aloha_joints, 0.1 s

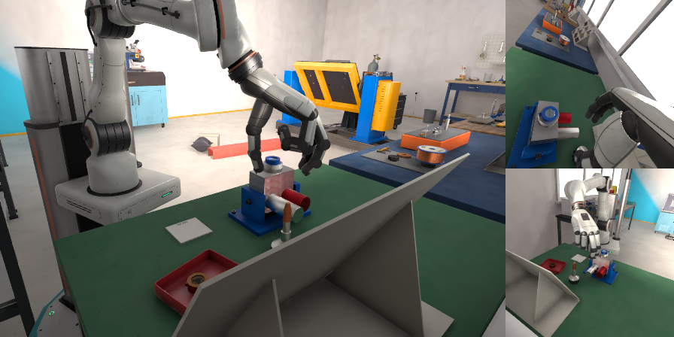R joints 14 16 85 14 69 -81, 683 -37 177, 0 0 -100, 81 59 0, 75, tips 21 19 176, 34 114 178, 9 115 178, -14 57 94, -30 55 85. Torso joints 395. Camera 927 -580 381, -47 81 -34, 86 51 3
[0.247, 0.273, 1.482, 0.246, 1.197, -1.420, 0.55, 0.021, 0.019, 0.176, 0.034, 0.114, 0.178, 0.009, 0.115, 0.178, -0.014, 0.057, 0.094, -0.030, 0.055, 0.085, 0.395]

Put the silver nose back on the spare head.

[0.308, 0.433, 1.282, 0.230, 1.377, -1.651, 0.55, 0.021, 0.019, 0.176, 0.034, 0.114, 0.178, 0.009, 0.115, 0.178, -0.014, 0.058, 0.094, -0.030, 0.055, 0.085, 0.395]
